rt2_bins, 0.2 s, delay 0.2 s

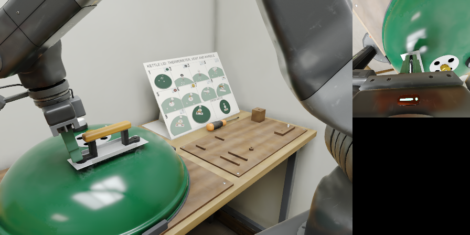R 434 349 154, 1 -16 -99, 100 8 -1, 8. Camera -78 359 410, 84 -40 -36, -44 -90 -2

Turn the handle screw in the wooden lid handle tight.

0 128 128 128 128 128 104 203
